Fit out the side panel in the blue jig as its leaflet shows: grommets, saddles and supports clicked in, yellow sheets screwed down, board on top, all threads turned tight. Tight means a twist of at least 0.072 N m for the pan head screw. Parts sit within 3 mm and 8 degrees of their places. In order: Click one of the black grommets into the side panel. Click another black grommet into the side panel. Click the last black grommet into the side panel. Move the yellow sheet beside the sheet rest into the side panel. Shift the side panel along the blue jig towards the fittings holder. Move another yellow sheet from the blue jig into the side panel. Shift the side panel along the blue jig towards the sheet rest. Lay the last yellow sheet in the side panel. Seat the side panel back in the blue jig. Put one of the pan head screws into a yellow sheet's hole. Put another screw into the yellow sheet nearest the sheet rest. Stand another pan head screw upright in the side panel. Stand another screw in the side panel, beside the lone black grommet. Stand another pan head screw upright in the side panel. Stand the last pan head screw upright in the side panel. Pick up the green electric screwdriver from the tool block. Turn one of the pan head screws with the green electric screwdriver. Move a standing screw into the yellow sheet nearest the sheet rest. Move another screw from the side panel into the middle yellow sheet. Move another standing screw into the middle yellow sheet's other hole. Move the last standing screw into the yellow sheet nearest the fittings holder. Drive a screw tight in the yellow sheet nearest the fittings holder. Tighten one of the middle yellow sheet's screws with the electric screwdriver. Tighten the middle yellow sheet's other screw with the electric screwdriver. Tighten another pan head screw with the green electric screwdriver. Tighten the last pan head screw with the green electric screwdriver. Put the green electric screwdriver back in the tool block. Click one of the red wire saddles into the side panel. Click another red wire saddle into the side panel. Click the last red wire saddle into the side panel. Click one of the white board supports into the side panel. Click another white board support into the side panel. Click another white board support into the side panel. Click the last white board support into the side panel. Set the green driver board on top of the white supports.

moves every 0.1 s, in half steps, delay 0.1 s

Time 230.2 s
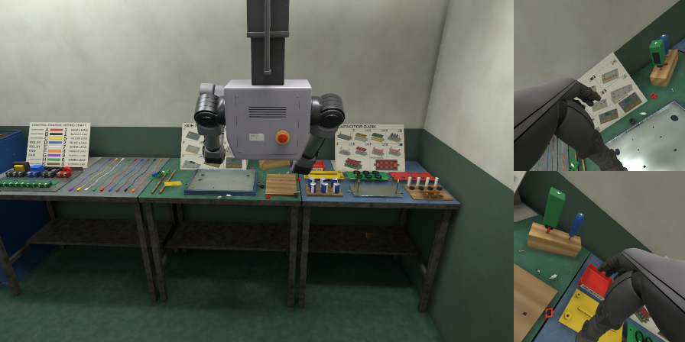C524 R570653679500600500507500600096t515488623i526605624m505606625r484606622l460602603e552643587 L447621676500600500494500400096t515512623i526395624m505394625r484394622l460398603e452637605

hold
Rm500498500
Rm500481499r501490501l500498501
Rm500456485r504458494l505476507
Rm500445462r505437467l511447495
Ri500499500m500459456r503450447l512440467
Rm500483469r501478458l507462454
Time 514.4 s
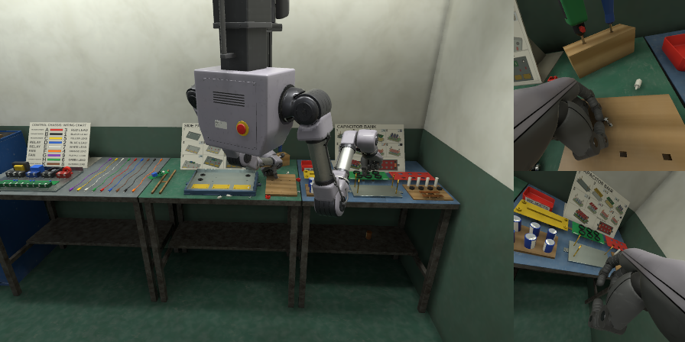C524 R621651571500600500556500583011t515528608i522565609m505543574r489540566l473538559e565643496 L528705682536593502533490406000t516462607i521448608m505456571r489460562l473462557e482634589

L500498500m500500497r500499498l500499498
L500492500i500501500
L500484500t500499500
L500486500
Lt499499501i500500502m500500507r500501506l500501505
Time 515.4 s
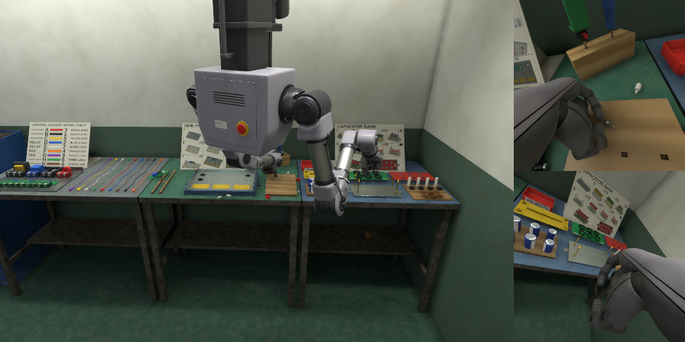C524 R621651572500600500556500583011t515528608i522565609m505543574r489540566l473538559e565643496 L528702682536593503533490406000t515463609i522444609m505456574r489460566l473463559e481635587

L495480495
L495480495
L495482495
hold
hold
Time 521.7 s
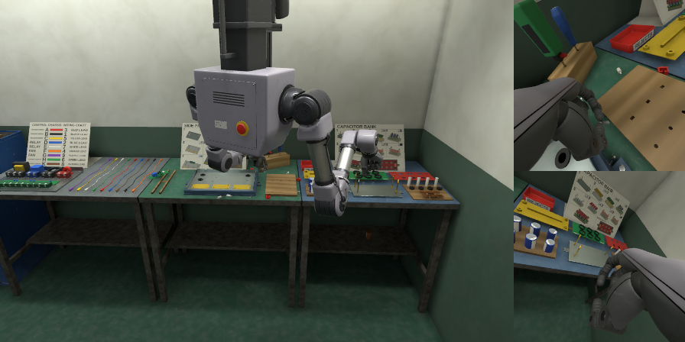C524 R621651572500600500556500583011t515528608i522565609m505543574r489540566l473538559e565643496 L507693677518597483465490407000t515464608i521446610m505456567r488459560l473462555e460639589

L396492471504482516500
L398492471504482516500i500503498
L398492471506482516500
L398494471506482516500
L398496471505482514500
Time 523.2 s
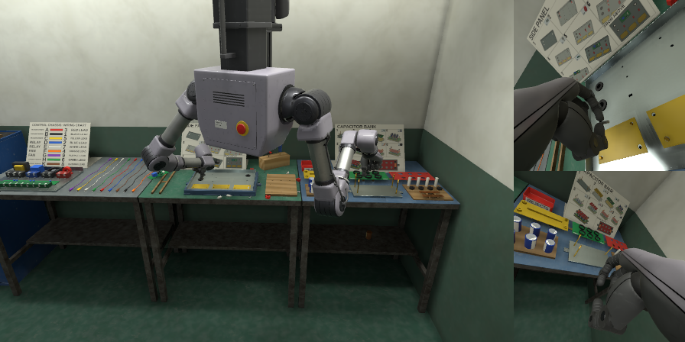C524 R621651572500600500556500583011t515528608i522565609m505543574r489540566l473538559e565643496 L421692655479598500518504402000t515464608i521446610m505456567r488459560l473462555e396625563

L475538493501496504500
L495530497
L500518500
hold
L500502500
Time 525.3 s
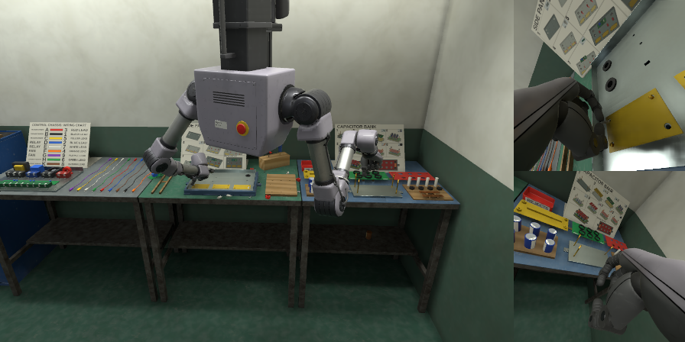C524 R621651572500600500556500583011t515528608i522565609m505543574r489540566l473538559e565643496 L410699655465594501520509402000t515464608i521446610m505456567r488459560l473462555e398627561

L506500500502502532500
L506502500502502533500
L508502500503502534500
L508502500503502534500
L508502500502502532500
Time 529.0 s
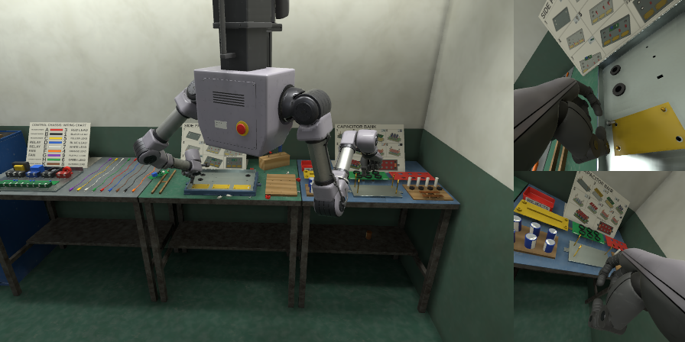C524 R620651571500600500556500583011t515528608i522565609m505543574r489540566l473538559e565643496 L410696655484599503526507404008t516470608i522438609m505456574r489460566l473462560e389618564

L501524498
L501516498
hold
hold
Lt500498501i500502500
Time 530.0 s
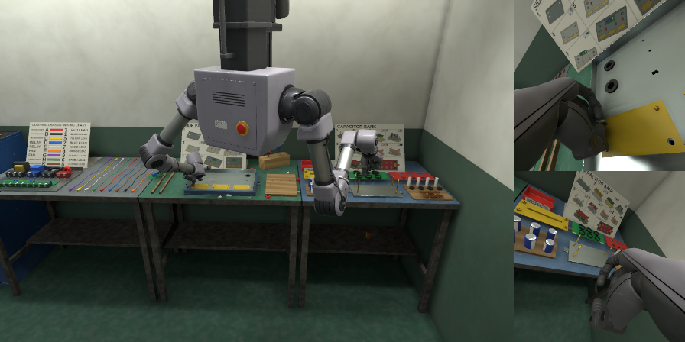C524 R621651572500600500556500583011t515528608i522565609m505543574r489540566l473538559e565643496 L411702656485599501528505404001t515465608i522442610m505456574r489460566l473462560e393623563

Lt500498501i500501500
Lt500497501i500499500
Lt501500500i500502499
Lt501499499i500505498m500500498r500499498l500500498
Lm500500497r500500497
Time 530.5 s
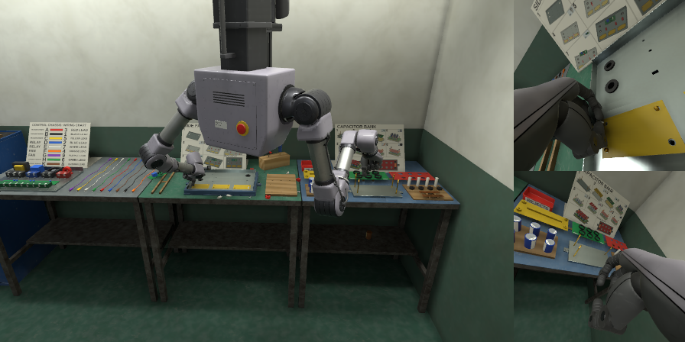C524 R621651572500600500556500583011t515528608i522565609m505543574r489540566l473538559e565643496 L411702656485599501528505404000t515462608i522445610m505456574r489460566l473462560e393623563

Lt500498499i499504498m500500497r500500497l500500497
Lt500497499i500504498m500500497r500500497
Lm500500497r500500497l500500498
Lm500500497r500500497l500500498
Lt501497499m500500497r500500497l500500498
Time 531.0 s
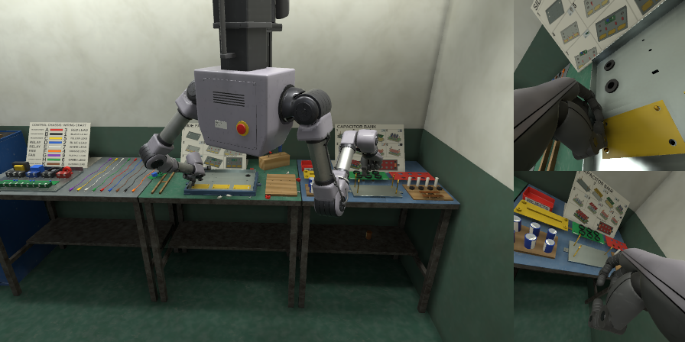C524 R621651572500600500556500583011t515528608i522565609m505543574r489540566l473538559e565643496 L411702656485599501529505404000t516462607i521449609m505456570r489460562l473462557e393623563

L500492500m500500497r500499497l500500498
L500482500
L498468501t501496499i500504498m500500497r500499498l500499498
L499460502
L500472500
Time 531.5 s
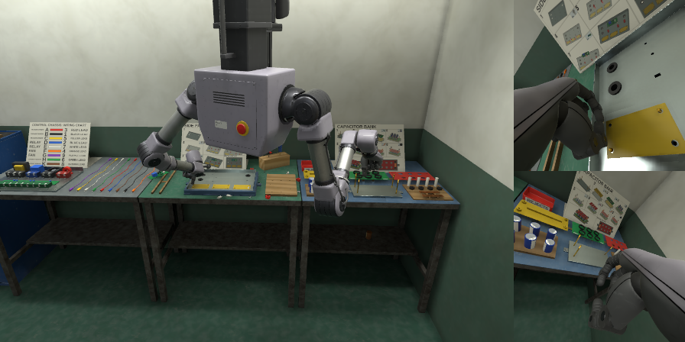C524 R621651571500600500556500583011t515528608i522565609m505543574r489540566l473538559e565643496 L410698656485599501529505404000t516462607i521449609m505456565r488459557l473462554e390620564

Li500505497m500499499r500498499l500499499
L500500500
hold
L504500499l500499499
L530506489
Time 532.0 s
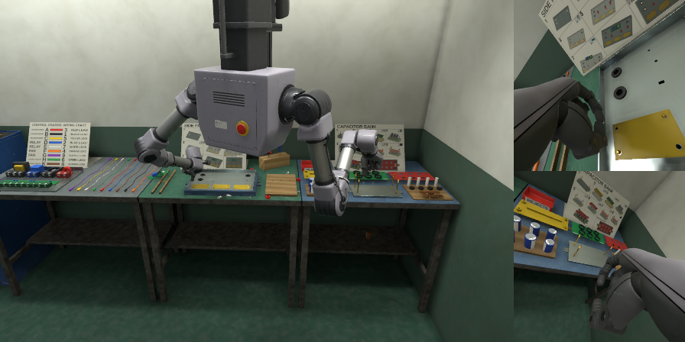C524 R621651572500600500556500583011t515528608i522565609m505543574r489540566l473538559e565643496 L410694656485599501529505404000t516461608i521449609m505455563r488457556l472461552e388617565

L557512480
L570516477
L568516478
L548514484
L529514491
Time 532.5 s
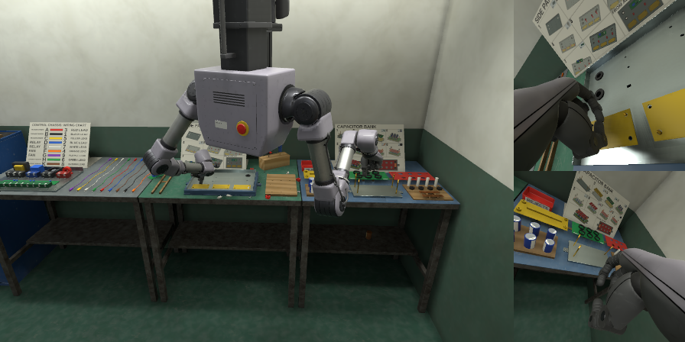C524 R621651571500600500556500583011t515528608i522565609m505543574r489540566l473538559e565643496 L424697652485599501529505404000t516461608i521449609m505455563r488457556l472460551e400629558

L513516497
L504516499
L501510498
hold
hold
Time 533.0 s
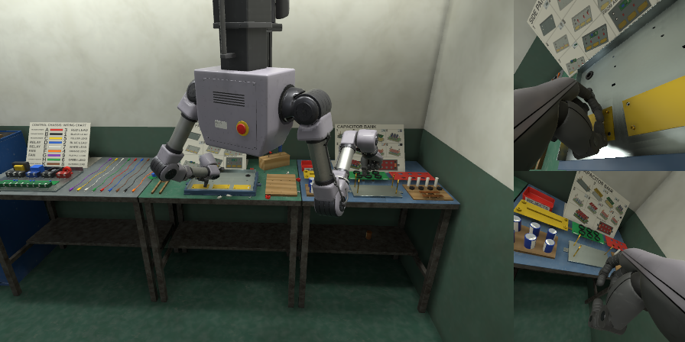C524 R621651572500600500556500583011t515528608i522565609m505543574r489540566l473538559e565643496 L428701650484599501529505404000t516461608i521449609m505455563r488457556l472460551e406633556

Lt501497499i500504498
Lt500499499i500501499
Lt500501500i500499500
hold
Lt500501500i500499500
Lt500502500i500497500m500500502r500501502l500501501
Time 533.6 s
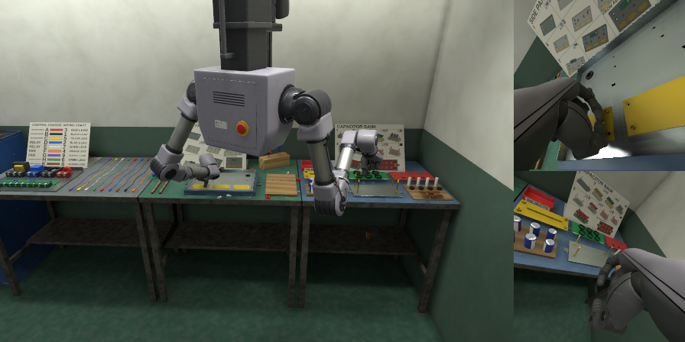C524 R621651572500600500556500583011t515528608i522565609m505543574r489540566l473538559e565643496 L428701650485599501529505404000t516462608i521448609m505455563r488457556l472460551e406633556

Lt500506500i501492500m500501505r500501505l500501504
Lt500508500i501491500m500502507r500501505l500501504
Lt500505500m500501507r500501505l500501505
Lm500500506r500501505l500501504
L500498500t500500501r500501504l500501504
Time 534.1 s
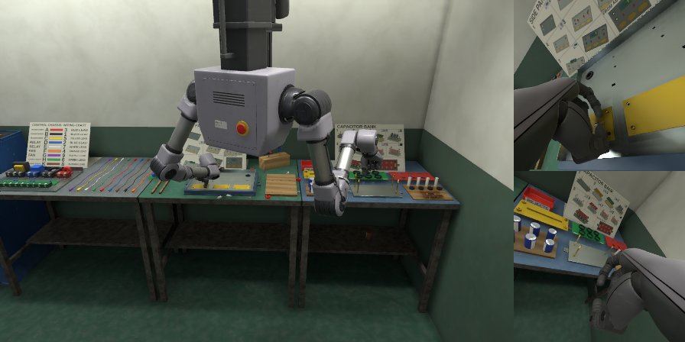C524 R621651572500600500556500583011t515528608i522565609m505543574r489540566l473538559e565643496 L428701650485599501529505404005t516468608i522440609m505457569r488458560l473461555e406633556

L500486500r500501503
L499472502
L498468501499498502500
L498472499500500500500
L496480499500504485500
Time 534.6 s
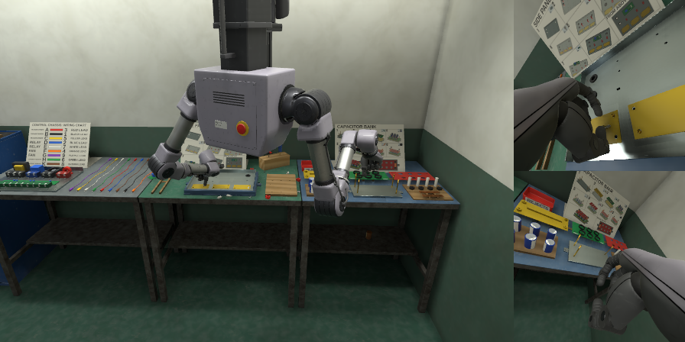C524 R621651572500600500556500583011t515528608i522565609m505543574r489540566l473538559e565643496 L428696650484599501529506404007t516469609i522438609m505457574r489460566l473462559e404631556

L490486497499506473500
L484490498498506468500
L486496496497508466500
L488500497497508464500
L486500496497508464500
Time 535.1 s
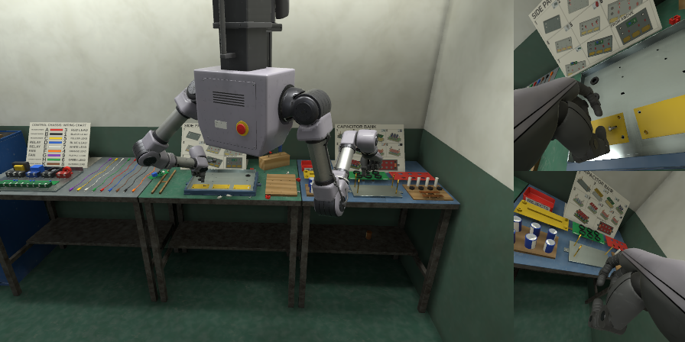C524 R621651572500600500556500583011t515528608i522565609m505543574r489540566l473538559e565643496 L427693650507600500524498403006t516469609i522438609m505457574r489460566l473462559e386616561

L486502496497508464500
L488502497498506467500
L492500498499504479500
hold
hold
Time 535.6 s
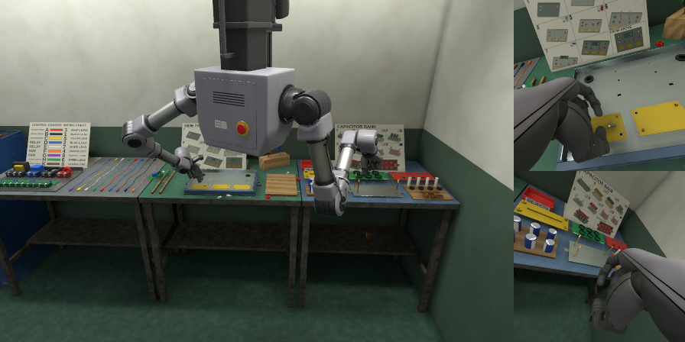C524 R621651572500600500556500583011t515528608i522565609m505543574r489540566l473538559e565643496 L425693649535594497516490402006t516469609i522438609m505457574r489460566l473462559e376600568

L500502500
hold
L500502500500498500500
L505510503500488500500
L512518503500480500500
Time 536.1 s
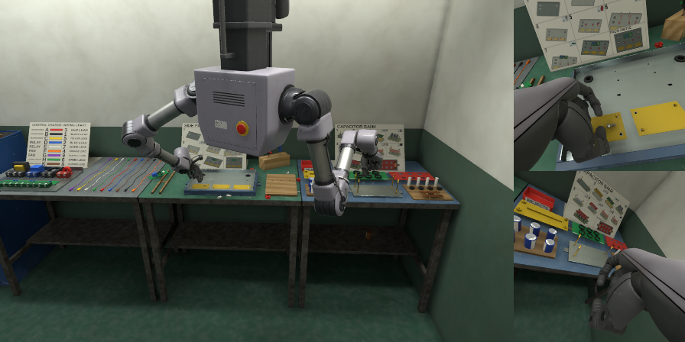C524 R621651572500600500556500583011t515528608i522565609m505543574r489540566l473538559e565643496 L425693649536593497517490402006t516469609i522438609m505457574r489460566l473462559e376601568

L512524501500480500500
L508526502499486502500
L504524501
L502522501
L500514500500500500500
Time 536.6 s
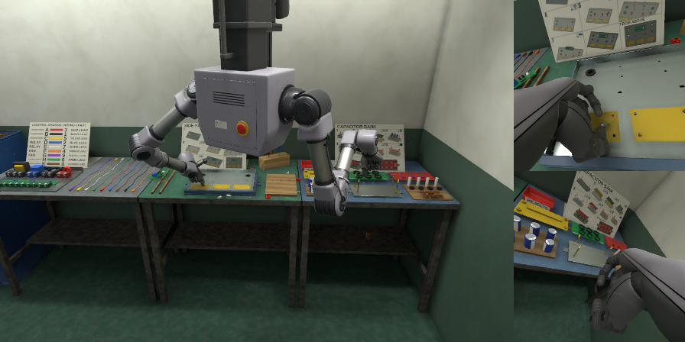C524 R621651572500600500556500583011t515528608i522565609m505543574r489540566l473538559e565643496 L427699649535593501530490405006t516469609i522438609m505457574r489460566l473462559e384613561

hold
hold
L498504501
L500508500
hold
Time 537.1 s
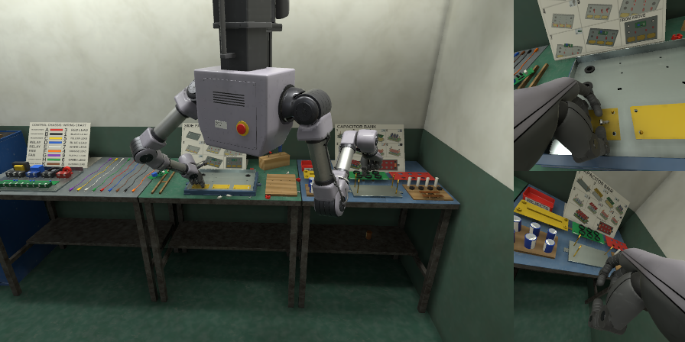C524 R621651572500600500556500583011t515528608i522565609m505543574r489540566l473538559e565643496 L427701650535594501530490405006t516469609i522438609m505457574r489460566l473462559e386615561

L500502500
Lt500498500i500501501
Lt500495500i500504501
hold
Lt500496500i500505500
Lt500497500i500505500
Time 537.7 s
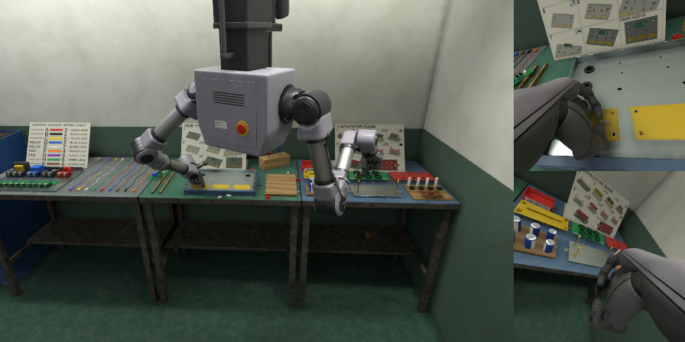C524 R621651572500600500556500583011t515528608i522565609m505543574r489540566l473538559e565643496 L427702650535594501530490405000t516465608i522442610m505457574r489460566l473462559e386616560

Li500505500
Lt500501499i500501499
Lt500500498i500501498m500500498r500500498l500500498
Lt500499498m500500497r500500497
Lt500497500i500502500m500500497l500500497
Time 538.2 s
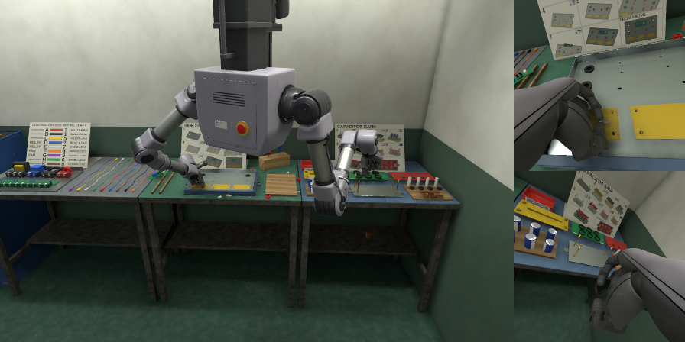C524 R621651572500600500556500583011t515528608i522565609m505543574r489540566l473538559e565643496 L427702650535594501530490405000t516465608i522445609m505457573r489460565l473462559e386616560

Lm500500497r500500497
Lm500500497r500499498l500499498
hold
Li500502499
L500494500
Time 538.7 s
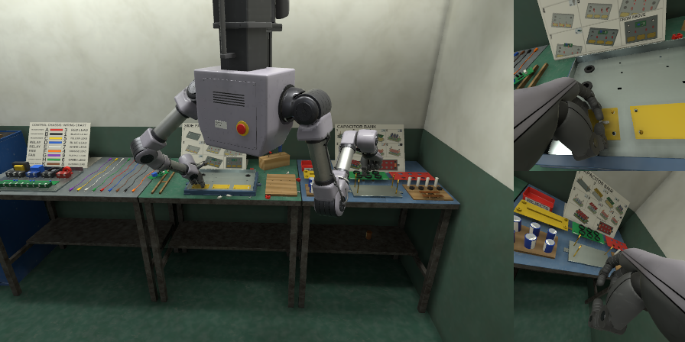C524 R621651572500600500556500583011t515528608i522565609m505543574r489540566l473538559e565643496 L427702650535593501530490405000t515464608i522445609m505457568r488459561l473461555e386616560

L498482499
L498468501
L499460502
L500472500
hold
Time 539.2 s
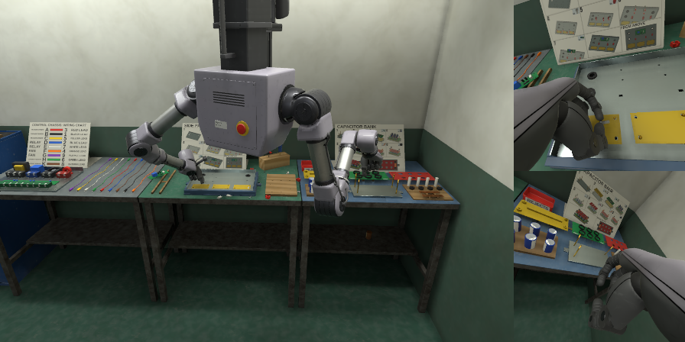C524 R621651572500600500556500583011t515528608i522565609m505543574r489540566l473538559e565643496 L427695650535594501530490405000t515464608i522446609m505457568r488459561l473461555e381609563

hold
hold
L493498504500502515500
L485494509500504531500
L483494508499506535500
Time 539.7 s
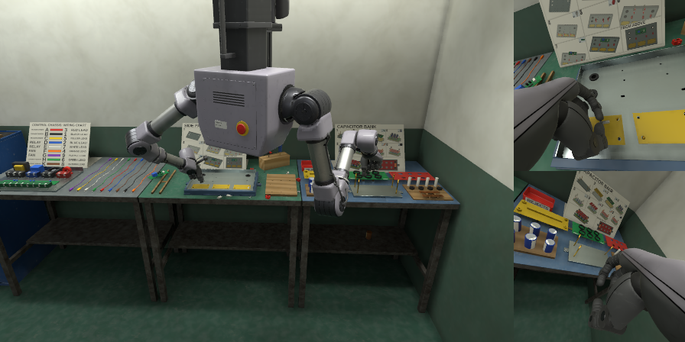C524 R621651572500600500556500583011t515528608i522565609m505543574r489540566l473538559e565643496 L425694650528596501530492405000t515464608i522446609m505457568r488459561l473461555e380608564

L483496508499506535500
L481496508499506537500
L481496508501506537500
L483498508501506535500
L483502508499506535500
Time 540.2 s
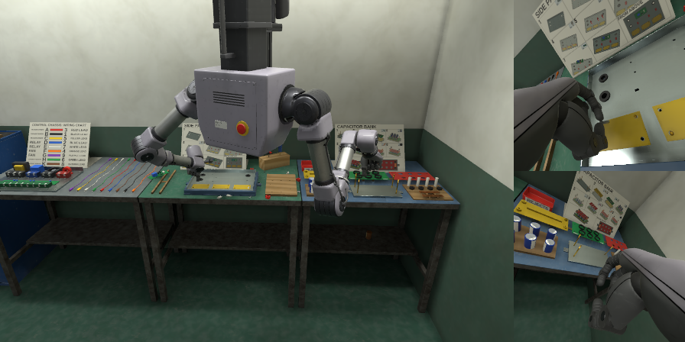C524 R621651572500600500556500583011t515528608i522565609m505543574r489540566l473538559e565643496 L419693652494600500525502403000t515464608i522446609m505457568r488459561l473461555e386615563

L486512507499506527500
L491524504500504516500
L496528501
L500526500501500502500
L500516500
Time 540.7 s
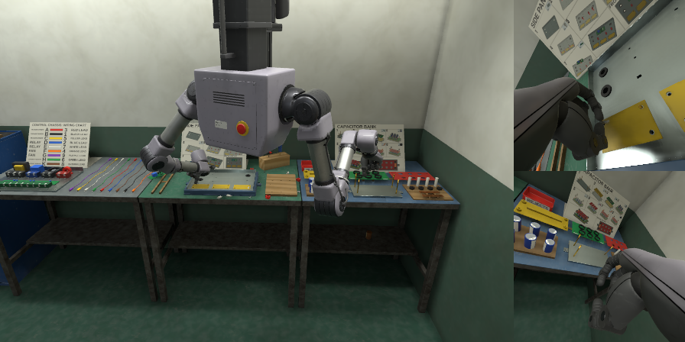C524 R621651571500600500556500583011t515528608i522565609m505543574r489540566l473538559e565643496 L416698654477597500521505402000t515464608i522446609m505457568r488459561l473461555e395624561

hold
hold
hold
L496494501500500506500
L489492503501500513500
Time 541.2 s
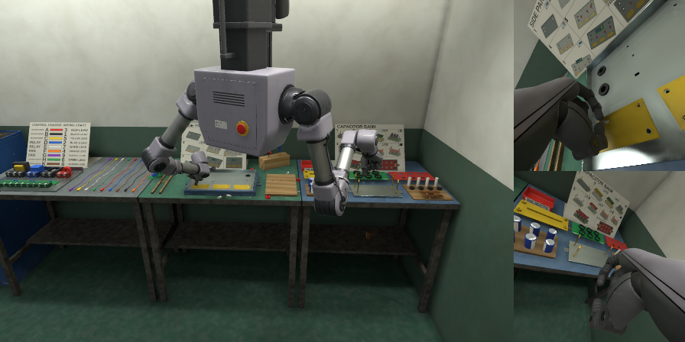C524 R621651572500600500556500583011t515528608i522565609m505543574r489540566l473538559e565643496 L415699654476597501521506402000t515464608i522446609m505457568r488459561l473461555e396626561

L486494505502500517500
L484498506501502519500
L488504505501500513500
L491506504500500506500
L496504501
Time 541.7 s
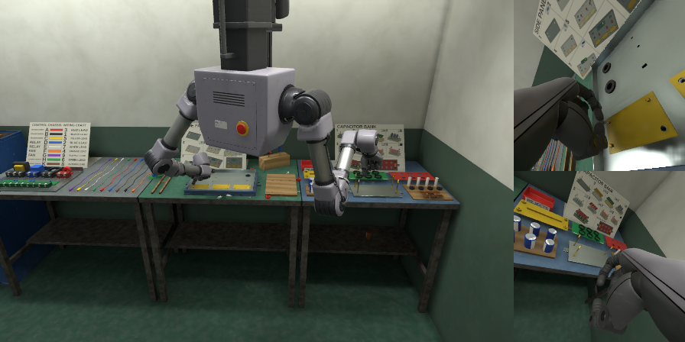C524 R621651572500600500556500583011t515528608i522565609m505543574r489540566l473538559e565643496 L411698655463593502520510402000t515464608i522446609m505457568r488459561l473461555e399628561

hold
hold
L498502501
L496504501
L496504501
L498502499499500502500
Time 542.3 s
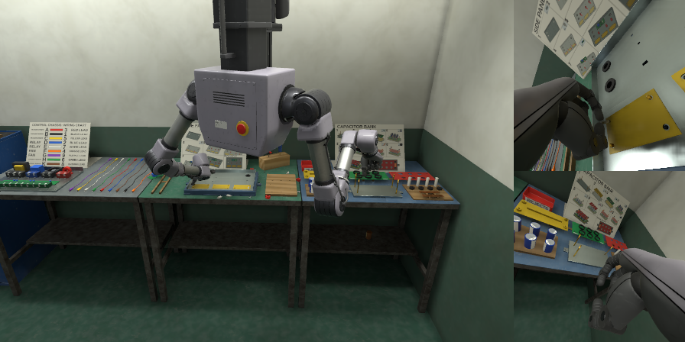C524 R621651572500600500556500583011t515528608i522565609m505543574r489540566l473538559e565643496 L411699655463593502520510402000t515464608i522446609m505457568r488459561l473461555e399628561

L502500501501500513500
L504500501502502525500
L506502500502502533500
L506500500503502534500
L504500499503500521500
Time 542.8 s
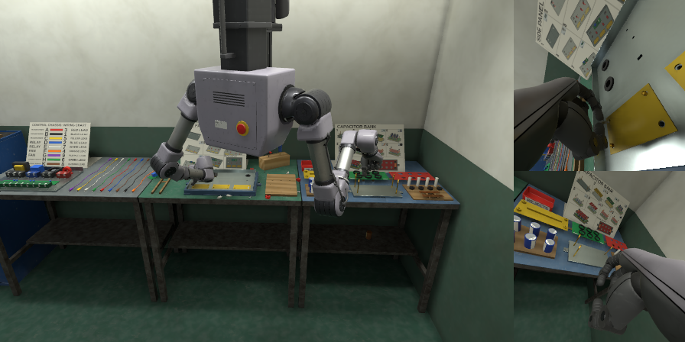C524 R621651572500600500556500583011t515528608i522565609m505543574r489540566l473538559e565643496 L410699655451587503517513402000t515464608i522446609m505457568r488459561l473461555e407633560

L502500499500500506500
L498500499
Lt501497499
L500502500499500502500
L502502499501500513500
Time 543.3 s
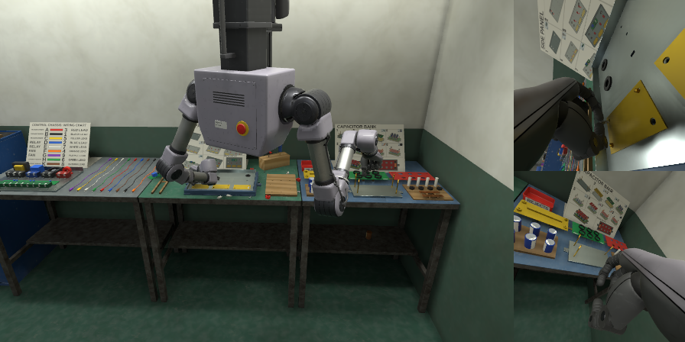C524 R621651572500600500556500583011t515528608i522565609m505543574r489540566l473538559e565643496 L410699655440580504515516402000t515464608i522446609m505457568r488459561l473461555e411635560

L506502500502502525500
L508502500501502527500
L508502500502502523500
L506502500502500517500
L504502499501500511500
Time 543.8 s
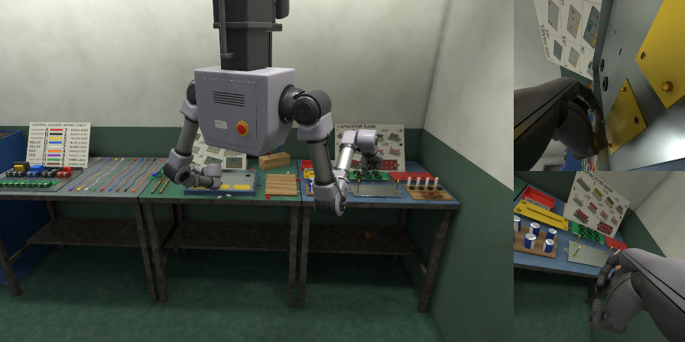C524 R621651572500600500556500583011t515528608i522565609m505543574r489540566l473538559e565643496 L411699655426567506510520403000t515463608i522445610m505457568r488459561l473461555e418639560

L504502501
L502504501499500502500
L502504501
L504502499
hold
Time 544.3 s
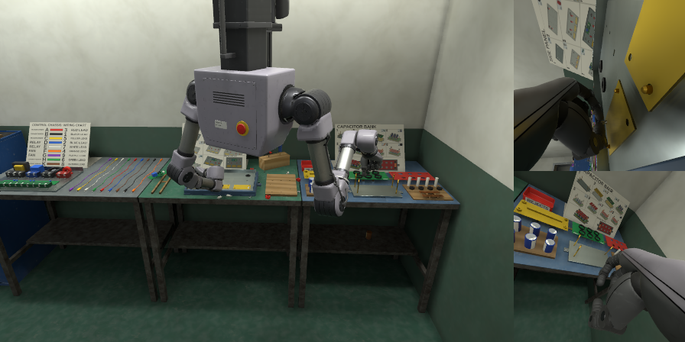C524 R621651572500600500556500583011t515528608i522565609m505543574r489540566l473538559e565643496 L412699655423563506509521403000t515463608i522445610m505457568r488459561l473461555e421640561

hold
Li500502500r500500499
L499500502t499500501i500500501m500500506r500501505l500501504
Lt500497501i500503501
L500500500t500496501
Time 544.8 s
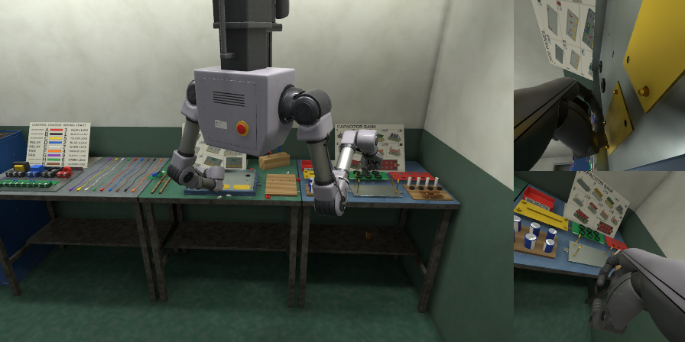C524 R621651572500600500556500583011t515528608i522565609m505543574r489540566l473538559e565643496 L412699655423563506509520403000t516461608i521448609m505457570r489459562l473462556e421640561

L500500500t500499500i500501500
L500494500t500497498i500503498m500500498r500500499l500500499
L500486500i500504498m500500497r500500497l500500498
L496484499501500490500t500499499i500502499m500500498
L494486498501500473500t500504500i500495500m500500501r500501500l500500501
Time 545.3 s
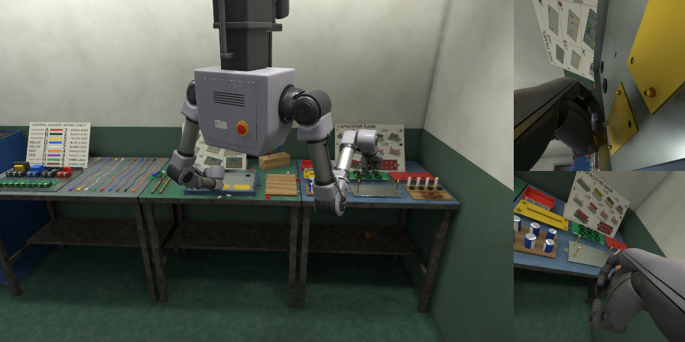C524 R621651572500600500556500583011t515528608i522565609m505543574r489540566l473538559e565643496 L413698655423563506509521403000t515459608i521449610m505457572r489460565l473462558e421640561

L490488499501498465500t500509501i501489500m500500502r500500502
L488490499499498463500t500510501i501489500m500500502r500500503l500500502
L490492497499500463500t500507500
L490492497499500463500m500500501
L490494497500500461500
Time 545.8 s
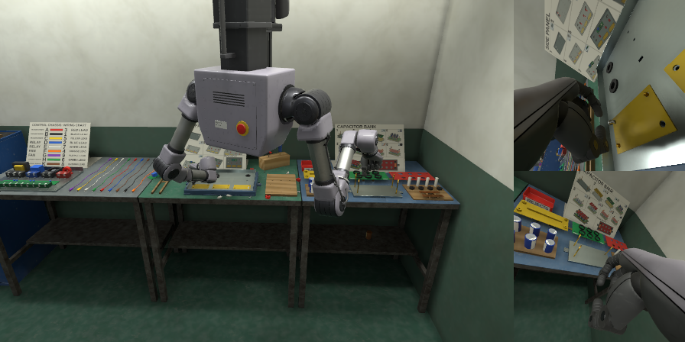C524 R621651572500600500556500583011t515528608i522565609m505543574r489540566l473538559e565643496 L411696655442582506515517403005t515468609i522439610m505457574r489460566l473462559e406633559

L490494499501498463500
L490494497499498463500
L490496497499500463500
L492496500500500475500
L498498499501500490500
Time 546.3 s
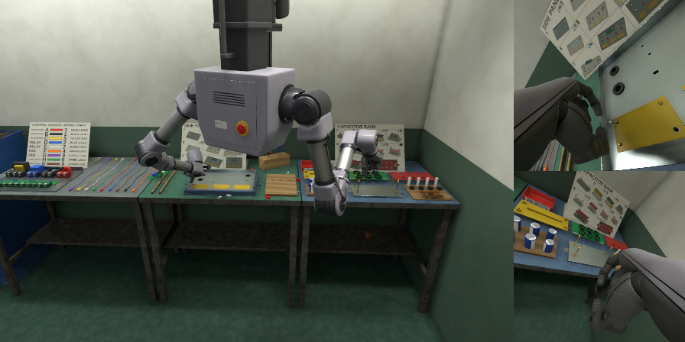C524 R621651572500600500556500583011t515528608i522565609m505543574r489540566l473538559e565643496 L410695654478597505521510403008t515470609i522437610m505457574r489460566l473462560e388617562

hold
hold
hold
hold
L504510507495500497500
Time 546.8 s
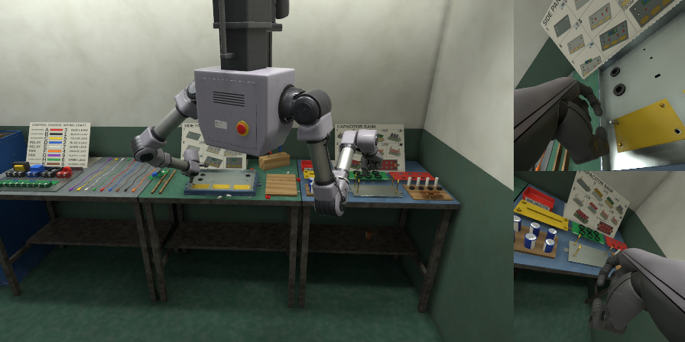C524 R621651572500600500556500583011t515528608i522565609m505543574r489540566l473538559e565643496 L409694654483598506522509403008t515470609i522437610m505457574r489460566l473462560e385615563

L509520513493500496500
L508526510
L503528503498500499500
L501524498
L500514500
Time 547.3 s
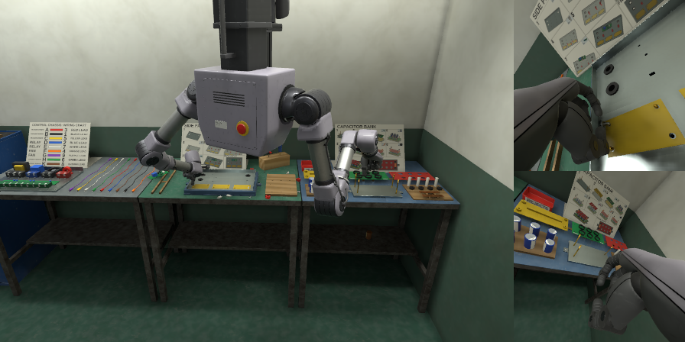C524 R621651572500600500556500583011t515528608i522565609m505543574r489540566l473538559e565643496 L411700656485599502522505403008t515470609i522437610m505457574r489460566l473462560e390620563

L500506500
hold
Lt501497501i500502500
Lt500494501i499505500
hold
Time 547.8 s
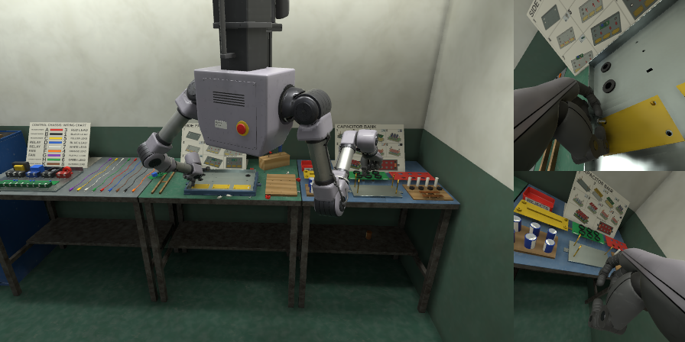C524 R621651572500600500556500583011t515528608i522565609m505543574r489540566l473538559e565643496 L411702656485599502522505403006t515469608i522438610m505457574r489460566l473462560e392621563

Li499505500
Li499505500
Lt501499500i500501500
Lt500497500
Lt500497500i500499500
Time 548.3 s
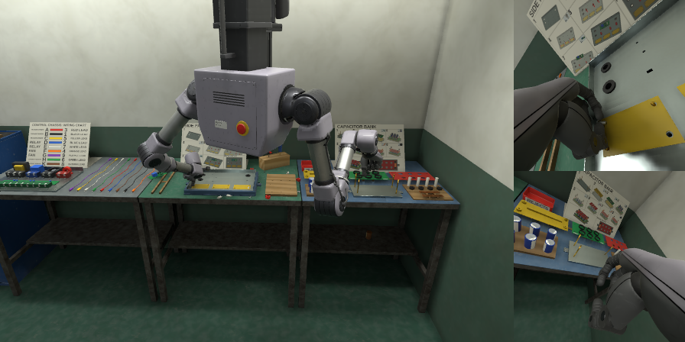C524 R621651572500600500556500583011t515528608i522565609m505543574r489540566l473538559e565643496 L411702656485599502522505403000t515463608i522444610m505457574r489460566l473462560e392621563

Lt500497500
Lt500497500
Lt501500500i500503499m500500499r500500499
Lt501498498i500505497m500500497r500500497l500500498
hold
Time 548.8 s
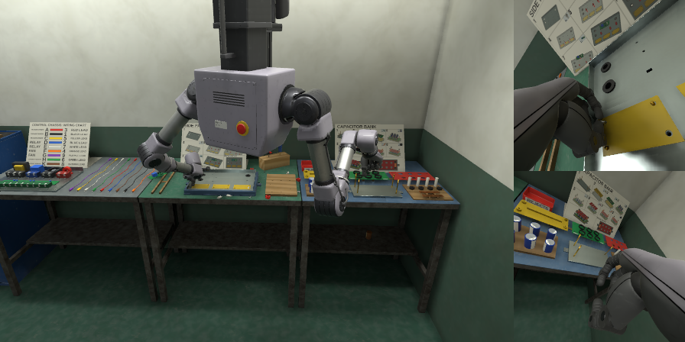C524 R621651572500600500556500583011t515528608i522565609m505543574r489540566l473538559e565643496 L411702656485599502522505403000t515460608i522443610m505457574r489460566l473462560e392621563

L501502498t501496498i500506497m500500497r500500497l500500497
Lm500500497r500500497
Lm500500497r500500497l500500498
Lm500500497r500500497l500500498
hold
